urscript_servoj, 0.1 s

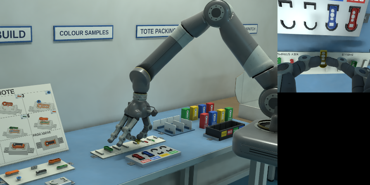R joints -7 34 9 104 -14 47 -75, 589 158 50, 2 7 -100, 19 98 8, 9, tips 0 -18 158, 30 115 164, 0 14 160, -30 114 166. Torso joints 701. Camera -378 1419 605, 59 -78 -21, -79 -61 3
servoj([-0.1253, 0.5887, 0.1650, 1.8139, -0.2515, 0.8232, -1.3087])
rq_move(239)
set_thumb([0.000, -0.018, 0.158])
set_index([0.030, 0.115, 0.164])
set_middle([0.000, 0.014, 0.160])
set_ring([-0.030, 0.114, 0.166])
set_torso([0.701])

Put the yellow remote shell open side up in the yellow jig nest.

servoj([-0.1171, 0.5006, 0.1794, 1.9747, -0.2230, 0.7432, -1.2779])
rq_move(243)
set_thumb([0.000, -0.018, 0.157])
set_index([0.030, 0.116, 0.164])
set_middle([0.000, 0.013, 0.159])
set_ring([-0.030, 0.120, 0.161])
